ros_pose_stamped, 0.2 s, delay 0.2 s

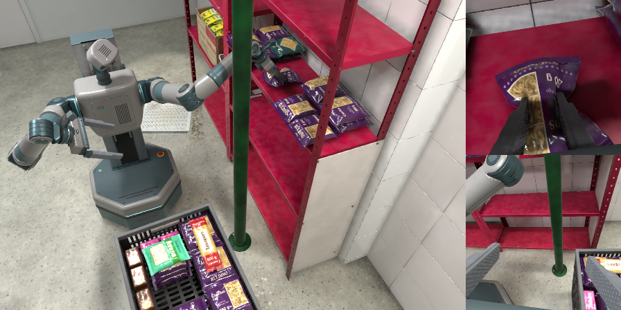R 616 -11 538, -16 78 -60, 97 2 -23, 128. L 378 806 469, 0 66 -75, 100 0 0, 38. Camera 1693 59 1499, -64 24 -73, 36 93 -1
right_pose: {position: {x: 0.6163, y: -0.0112, z: 0.5381}, orientation: {x: -0.661, y: -0.603, z: -0.230, w: 0.383}}
right_gripper: {position: 0.1280}
left_pose: {position: {x: 0.3776, y: 0.8064, z: 0.4693}, orientation: {x: -0.662, y: -0.662, z: -0.250, w: 0.248}}
left_gripper: {position: 0.0378}

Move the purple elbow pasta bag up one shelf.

right_pose: {position: {x: 0.6166, y: -0.0108, z: 0.5381}, orientation: {x: -0.661, y: -0.602, z: -0.230, w: 0.383}}
left_pose: {position: {x: 0.3789, y: 0.7986, z: 0.4947}, orientation: {x: -0.664, y: -0.662, z: -0.245, w: 0.248}}
left_gripper: {position: 0.1092}
